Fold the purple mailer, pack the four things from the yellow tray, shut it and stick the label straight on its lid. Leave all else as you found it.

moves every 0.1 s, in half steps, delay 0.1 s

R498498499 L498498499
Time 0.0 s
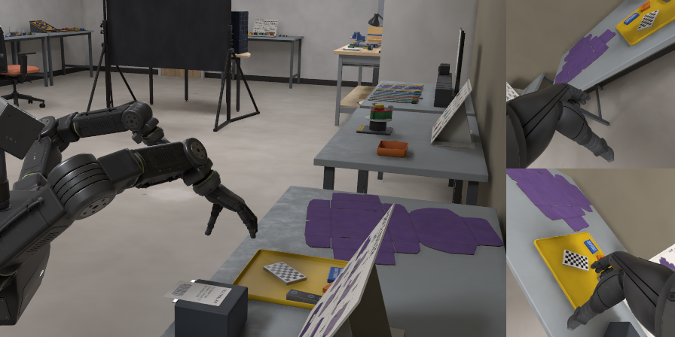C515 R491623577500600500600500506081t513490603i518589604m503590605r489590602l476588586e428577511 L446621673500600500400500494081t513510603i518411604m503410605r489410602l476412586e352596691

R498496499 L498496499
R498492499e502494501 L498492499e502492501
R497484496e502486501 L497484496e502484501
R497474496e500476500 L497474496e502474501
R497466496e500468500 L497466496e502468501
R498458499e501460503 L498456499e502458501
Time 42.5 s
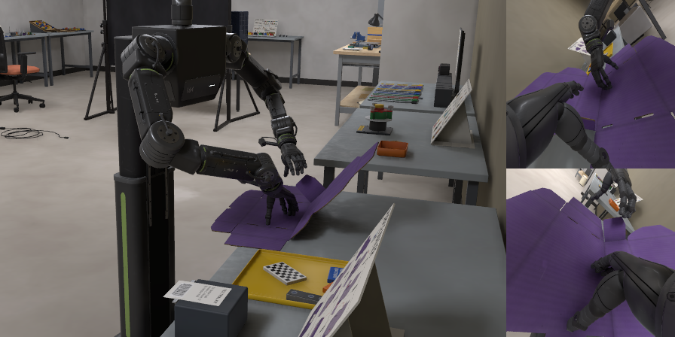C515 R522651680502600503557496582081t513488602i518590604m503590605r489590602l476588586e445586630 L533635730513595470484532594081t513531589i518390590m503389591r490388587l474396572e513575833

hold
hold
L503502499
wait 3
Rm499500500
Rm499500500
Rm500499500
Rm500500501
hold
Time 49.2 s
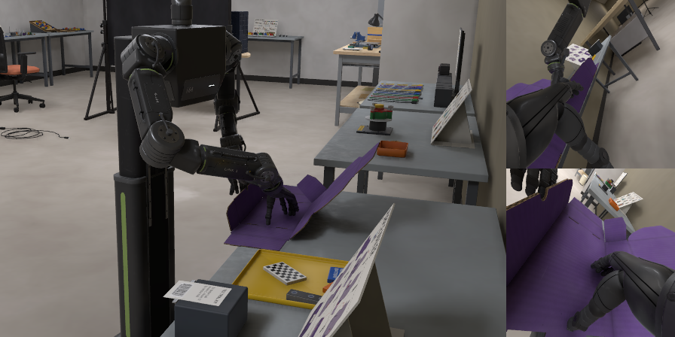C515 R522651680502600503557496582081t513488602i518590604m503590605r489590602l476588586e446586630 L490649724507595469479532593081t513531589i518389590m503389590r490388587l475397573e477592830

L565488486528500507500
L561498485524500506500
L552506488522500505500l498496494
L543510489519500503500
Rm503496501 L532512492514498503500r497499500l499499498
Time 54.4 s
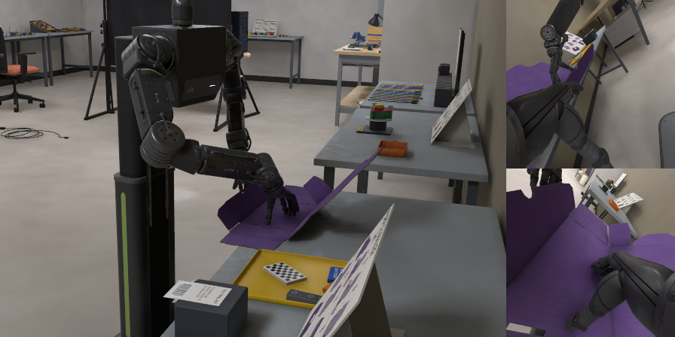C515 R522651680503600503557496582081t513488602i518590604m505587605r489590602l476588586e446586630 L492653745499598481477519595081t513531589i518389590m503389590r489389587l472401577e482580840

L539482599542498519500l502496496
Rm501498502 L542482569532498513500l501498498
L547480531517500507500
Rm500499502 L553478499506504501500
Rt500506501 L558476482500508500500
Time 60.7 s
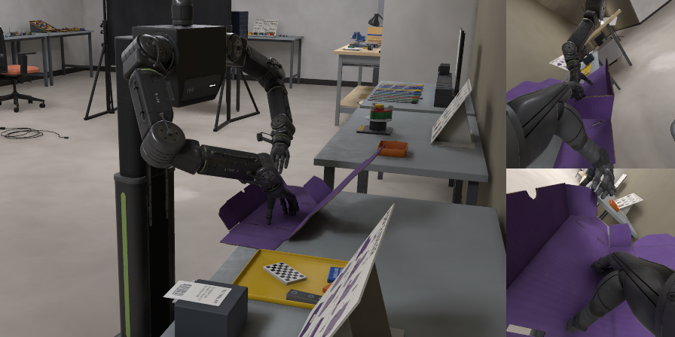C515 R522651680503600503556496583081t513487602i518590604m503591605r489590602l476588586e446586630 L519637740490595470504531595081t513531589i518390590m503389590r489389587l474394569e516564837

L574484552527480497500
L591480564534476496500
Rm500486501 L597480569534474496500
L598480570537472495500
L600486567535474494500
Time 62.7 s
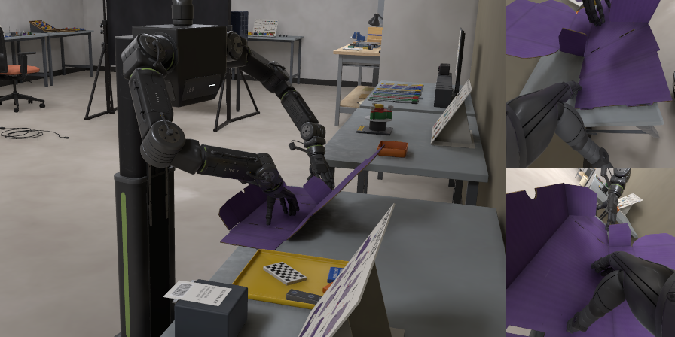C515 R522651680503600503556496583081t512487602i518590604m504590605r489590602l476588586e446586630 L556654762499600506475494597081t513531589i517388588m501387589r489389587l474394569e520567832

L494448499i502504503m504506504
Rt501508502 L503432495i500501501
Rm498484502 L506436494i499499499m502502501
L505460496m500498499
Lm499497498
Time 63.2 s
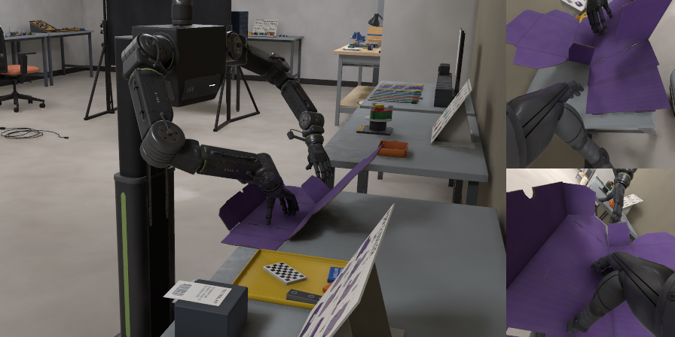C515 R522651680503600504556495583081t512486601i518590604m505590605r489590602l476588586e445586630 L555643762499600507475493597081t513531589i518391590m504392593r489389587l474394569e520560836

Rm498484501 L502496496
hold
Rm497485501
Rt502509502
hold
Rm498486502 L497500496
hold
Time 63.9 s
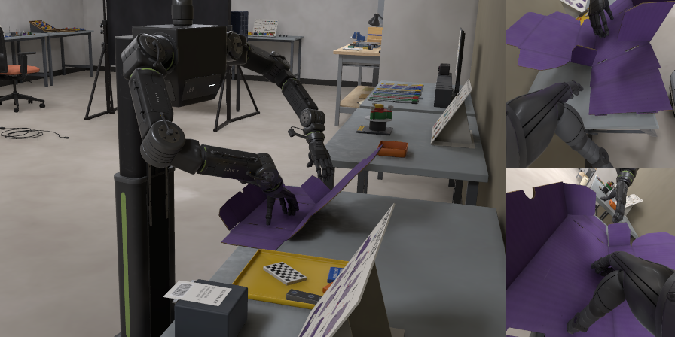C515 R522651680503600503556496583081t512486602i518590604m503588605r489590602l476588586e446586630 L556642762498600507476493597081t513531589i518390589m504389591r489389587l474394569e520558836

Rt502509502
Rm498487502
Rt502510503
Rm498487503
hold
Rt503510503m498488503
hold
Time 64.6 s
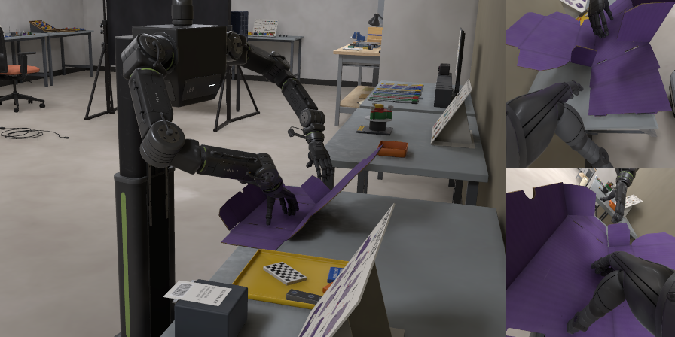C515 R522651680503600504556495583081t512486602i518590604m503588606r489590602l476588586e445586630 L555642762498600507476493597081t513531589i518390589m504389591r489389587l474394569e520558836

Rm498489502
hold
Rt503509502m498490502 L498500499497500501500
L474508513487504499500
Rt503508501 L448516533474508497500
Rt503507501m498490501 L434522546468510496500
Rt503506501 L440522547469508494500
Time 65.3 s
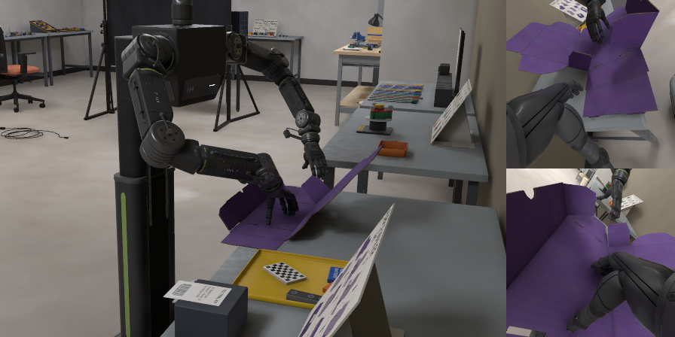C515 R522651680503600504556495583081t512488602i518590604m503589606r489590602l476588586e445586630 L550643764499600498479502598081t513531589i518390589m504389591r489389587l474394569e519556838

Rm498490501 L449522543473506494500
L446524541471506495500e417536534
L434526548464508494500e370562540
Rm498491502 L425528561459508491500e331586533
L419530572457508490500e319590514
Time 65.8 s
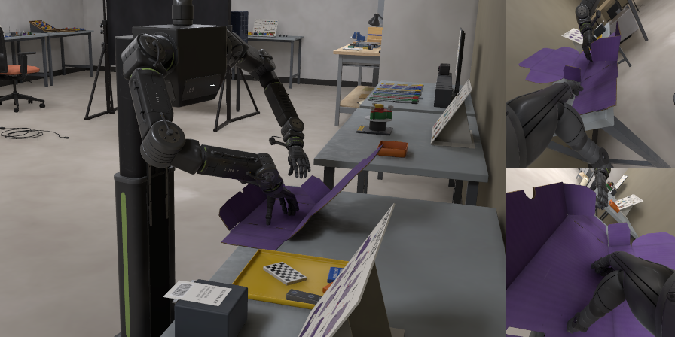C515 R522651680503600504556496583081t512487602i518590604m503589605r489590602l476588586e446586630 L537648773501597474485526596081t513531589i518390589m504389591r489389587l474394569e507557844

L421544568459506491500e331602484
Rm498492502 L429570559461504492500e361618450
Rt504507502 L442596539466502495500e406626423
L460616519473498499500e459624409
R497520496 L475604479483498502500
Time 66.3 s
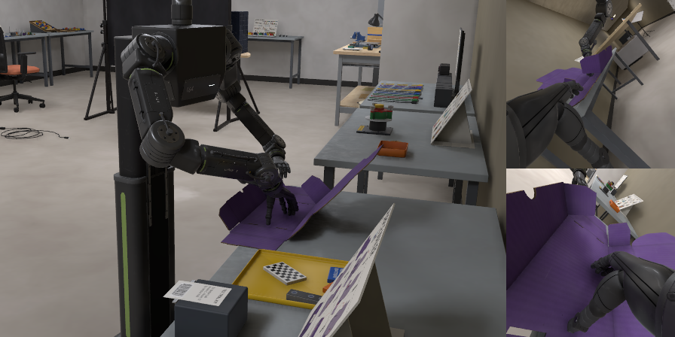C515 R522651680503600503556496583081t512487602i518590604m503589605r489590602l476588586e446586630 L523661785507585448491553585081t513531589i518390589m503389591r489389587l474394569e474579841

Rt505508502m499492502 L495570431492498502500
Rt505507502 L507514417504500502500
L515458440517502502500
L521420470526504503500e509428567
Rm498493501 L530404482526504503500e531412576
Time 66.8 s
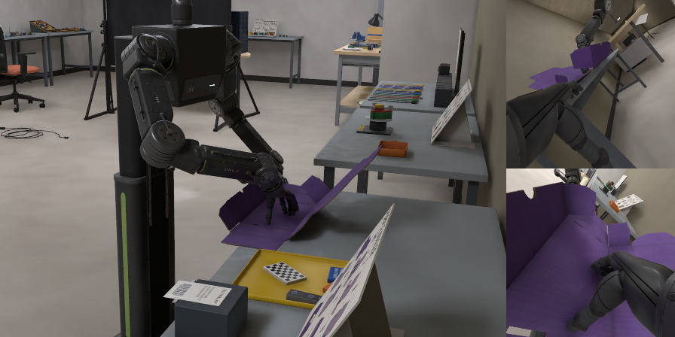C515 R522651680503600503556496583081t512487602i518590604m503589605r489590602l476588586e446586630 L523668775506585448490553584081t513531589i518390589m503389591r489389587l474394569e473591830

L540402474521506503500
L545408461515508502500
Rm501493502 L542416445506510501500
Rt504506501 L535426432495514502500m498499499
Rt503506501m502494502 L523434421484516500500
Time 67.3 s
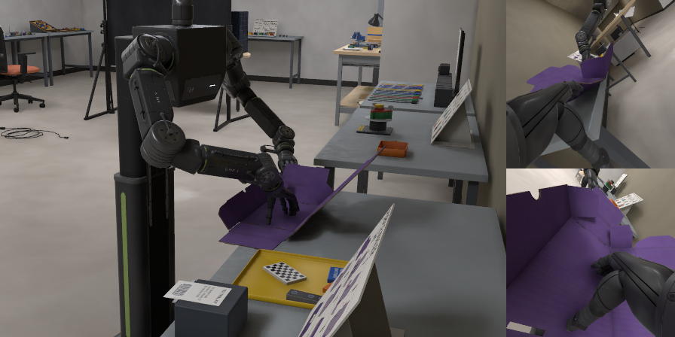C515 R523651680503600503556496583081t514488602i518590604m501589605r489590602l476588586e446586630 L531649769503591459494541591081t513531589i518390589m504390591r489389587l474394569e483575843

Rm502494502 L515442415475518500500m499499499e537524479
Rm503493502 L506452407472520501500e531538469
Rt502506501m503493502 L503460403472520501500e533546461
L505478437484512500500m501500500
Rm504493502 L512500502500498500500i500498499
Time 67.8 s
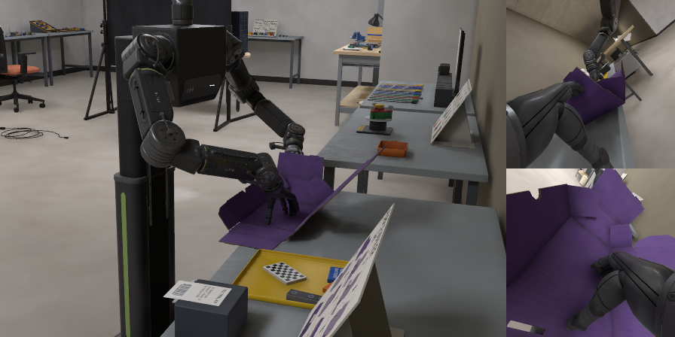C515 R523651680503600503557496582081t514488602i518590604m501590605r489590602l476588586e446586630 L533638750496583444506556583081t513531589i518391590m503389590r489389587l474394569e492579839

Rt501506501 L519526561516486500500
L520546591528478499500i500498499
L515566588530478500500e487474520
Rt500506501 L511580575525480500500
Rm504493501 L506574551516484500500
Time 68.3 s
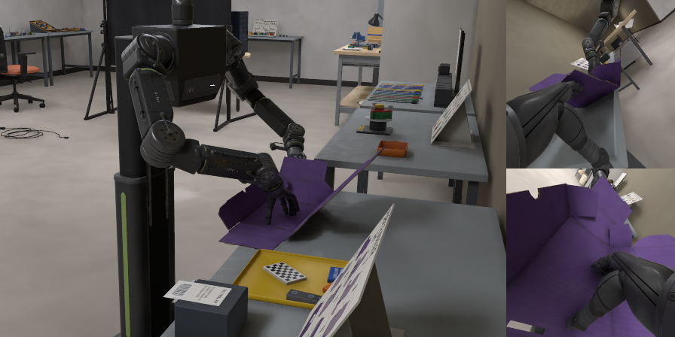C515 R523651680503600503557496582081t514488602i518590604m502590605r489590602l476588586e446586630 L537645762501589455497545589081t513531589i517389589m504389590r489389587l474394569e491577841

Rt499506501 L503548527i500501501
hold
Rm504493502
Rt499506501
L500500500
Rt498506501
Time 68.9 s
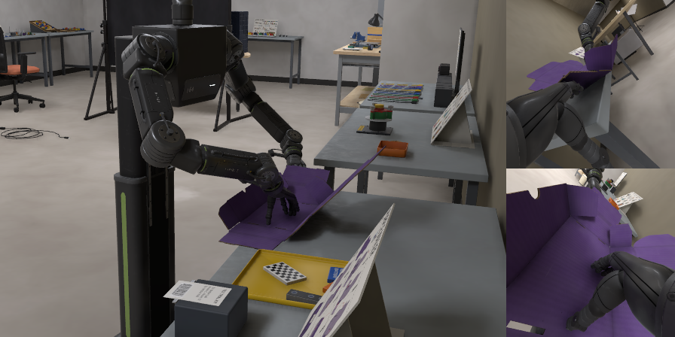C515 R523651680502600503557496582081t514488602i518590604m503590605r489590602l476588586e446586630 L537653767503591459492541591081t513531589i517390590m504389590r489389587l474394569e488579840

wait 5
Rt498506501
hold
Rt497506501
hold
hold
hold
Rt497507501
hold
hold
hold
Rm504493501
hold
Rt497507501
hold
Rm503493502
hold
hold
hold
hold
Rm502493502
hold
Rt496507501
Rm502494502
R494516499t497512504i500498501m501494501r500498500l500499501
R494480499t499517503i500492501m500491500r500492500l500494503
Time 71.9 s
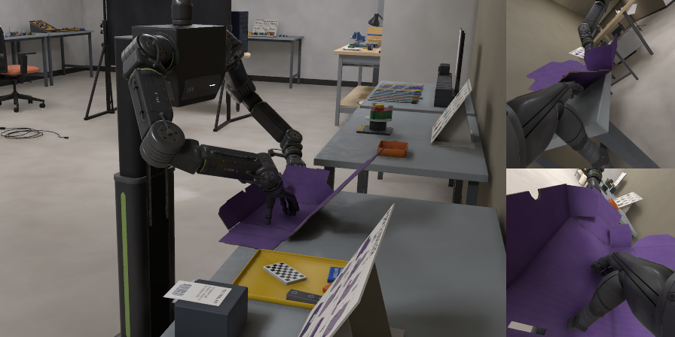C515 R522651680502600503557496582081t513489602i518590604m504589605r489590602l476588586e446586630 L537653767503591459492541591081t513531589i517390590m504389590r489389587l474394569e488579840

R494434499t500521503i500488501m500488500r500488500l500491504e497470473
R490398501505506498500t501516501i500488500m500488500r500488500
R480388507510516499500t501509500i500489500m499488500r500488500l500494503
R466416516517528498500t500508499i500488500m500488500r500488500l501492502
R457448520522536498500t500504500i500488500m500488500r500488500l501490502
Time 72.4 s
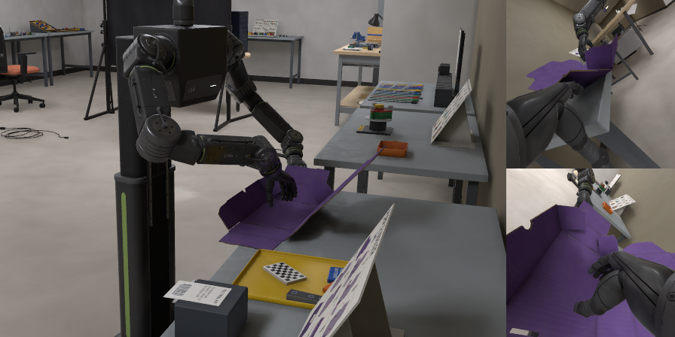C515 R521636681503600506561494579052t513509605i518573605m503573605r490573602l476578590e443581625 L538653767503591459492541591081t513531589i517390590m504389590r489389587l474394569e488579840

R451476523523540499500t500503500i500495500m500495500r500495500
R449488522524542497500t500503500i500496500m500496500r500496500l500495500
R448494524524542497500t501512498i500494499m500497499l500495500 L498500499
R448494524524544497500t500500499i500498500m500498500l500499500
R448496524524544497500t500504500i500497500m500498500l500498500
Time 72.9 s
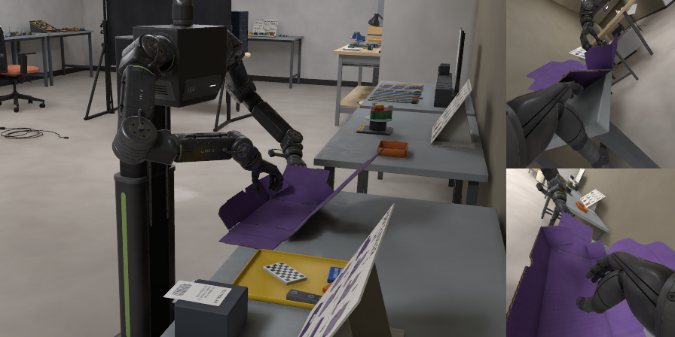C515 R511631686508598520581482556031t513518604i518561605m504563605r490564602l477566592e429582623 L538653767503591459492541591081t513531589i517390590m504389590r489389587l474394569e488579840

R450496525524544497500t500496501i500502501m500500501
R449496527524542497500
R449498527524542497500i500502500m500501500
R449498527523542496500t500499500
R449498527523542496500
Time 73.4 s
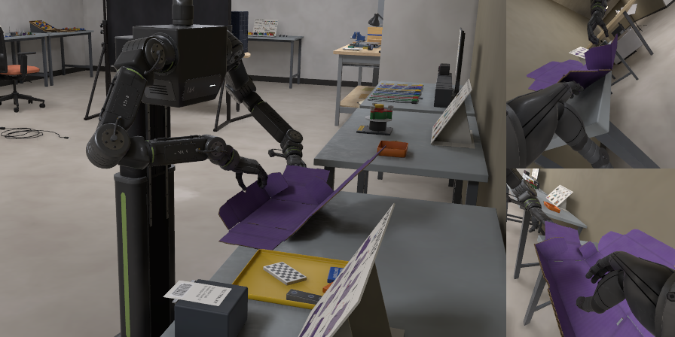C515 R501630691518593533593473524035t513516605i518563606m504563606r490564602l477565592e411588630 L538653767503591459492541591081t513531589i517390590m504389590r489389587l474394569e488579840

R450500525523544496500
R452506524523544496500
R471534516520538497500
R492564507517530498500
R513580498510518499500
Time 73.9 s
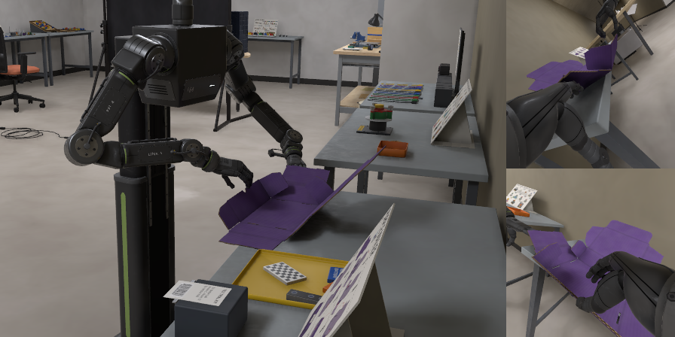C515 R493632696531586540595470491035t513515605i518563605m504563605r490564602l477565592e390594647 L537653767503591459492541591081t513531589i517390590m504389590r489389587l474394569e488579840

R523578492504510500500
R520554493
R510530494
hold
hold
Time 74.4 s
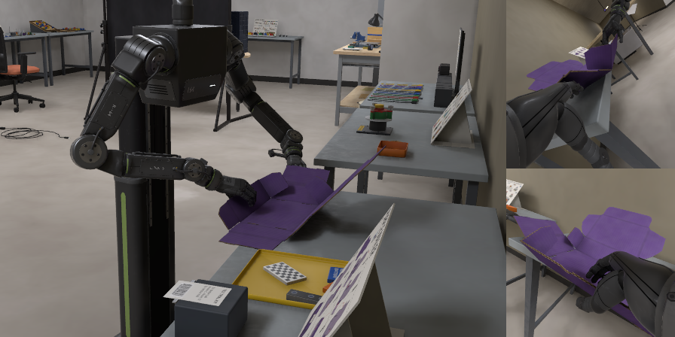C515 R497644696534585541594470484035t513515605i518563605m504563605r490564602l477565592e391599655 L538653767503591459492541591081t513531589i517390590m504389590r489389587l474394569e488579840

hold
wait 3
R500500500 L499498502
hold
hold
R501500498
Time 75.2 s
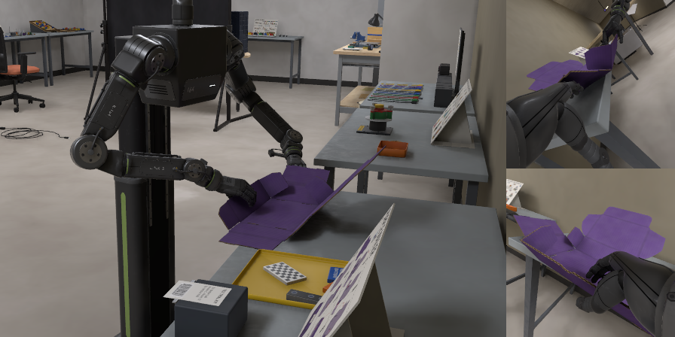C515 R497644696534585541594470484035t513515605i518563605m504563605r490564602l477565592e391599656 L538653768503591459492541591081t513531589i517390590m504389590r489389587l474394569e488579840

hold
hold
hold
Rt500505500i500495500m500495500r500495500l500496500
R500498500498502499500
R501498503t500505500i500495500m500495500r500495500l500496500
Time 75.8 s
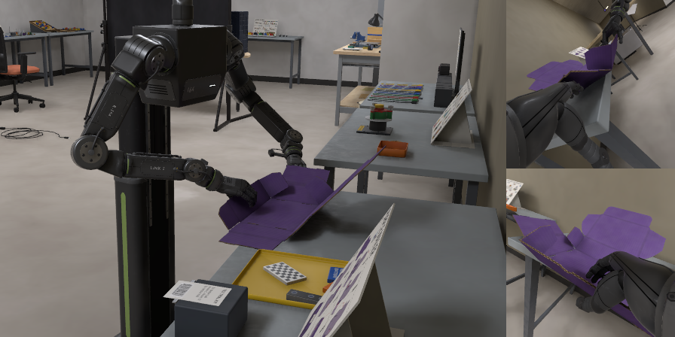C515 R497644695534585541594470484034t513516605i518562605m504562605r490563602l477565592e392599655 L538653768503591459492541591081t513531589i517390590m504389590r489389587l474394569e488579840

R502496501t500504500i500495500m500495500r500495500l500495500
R504496502501502503500t500504500i500495500m500495500r500495500
R505496498502502508500t500504500i500495500m500495500r500495500l500495500
R505496498502502513500t500504500i500495500m500494500r500495500l500495500
R506496497503500515500t500504500i500495500m500495500r500495500l500495500
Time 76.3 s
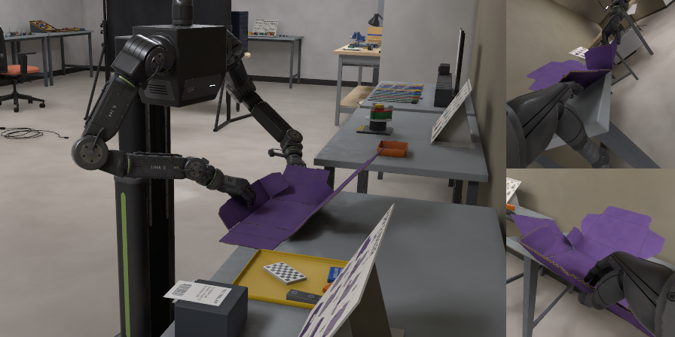C515 R498644696533585540594471483018t513523605i518554605m504554605r490555602l477557592e392600657 L538653768503591459492541591081t513531589i517390590m504389590r489389587l474394569e488579840

R506496497503500515500t500505500i500495500m500494500r500495500l500495500
R507498495502500517500t500505500i500494500m500494500r500494500l500495500
R509498496505500521500t499505500i500494500m500494500r500494500l500495500
R512496495504500525500t499500500i500494500m500494500r500494500l500495500
R513496493505500528500t500508497i499496498m500497498r500494500l500493500
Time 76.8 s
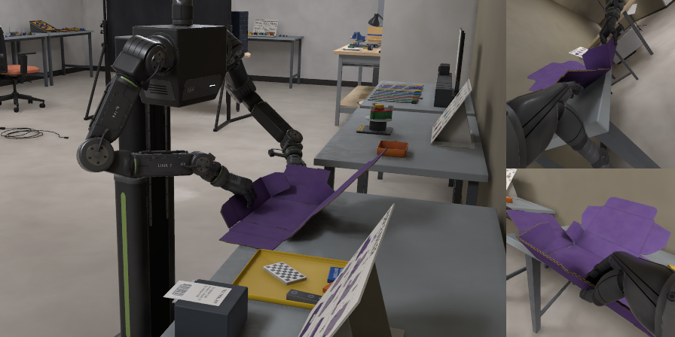C515 R499643695523588542597483482005t513529605i518547606m504547606r489546603l477550592e397600653 L538653768503591459492541591081t513531589i517390590m504389590r489389587l474394569e488579840

R513496493505498528500t503522490i499489494m500494496
R512498495505496528500t506535480i498483490m500492494
R511498497504492525500t506535478i499481489m501491494r501493496
R511500497503490524500t505534479i498481490m501490495r502492496l500499500
R510500499503488524500l500499500
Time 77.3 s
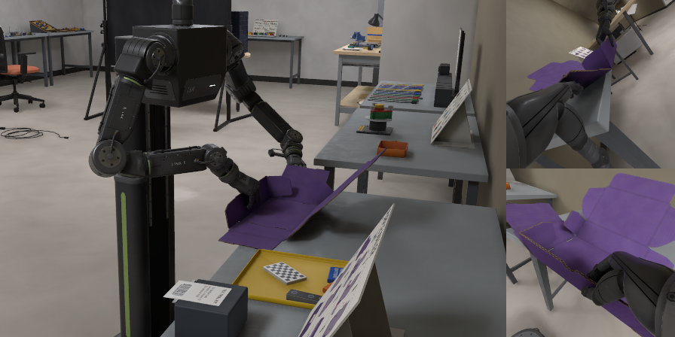C515 R501643694505589545599503483000t513533603i518544605m503544604r489542603l477543592e407601649 L538653768503591459492541591081t513531589i517390590m504389590r489389587l474394569e488579840

R508502498503488524500i499480489r501494497
R507500499504488523500r501495497
R505500498502492517500
hold
R498500499r500497498
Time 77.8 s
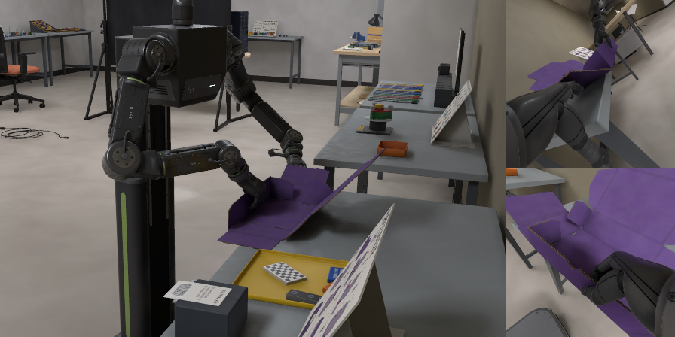C515 R503643694487587547598519491000t513533603i517544605m503543605r490539601l477542592e416601645 L538653768503591459492541591081t513531589i517390590m504389590r489389587l474394569e488579840

hold
hold
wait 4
L513472484500508500500t500495505i500507505m500506505r500506505l502505506
L526446469498518499500t500490508i500513509m500511509r500511509l502509510
L525428454494522499500t500489509i500513510m500512509r500511509l502510510e554476502
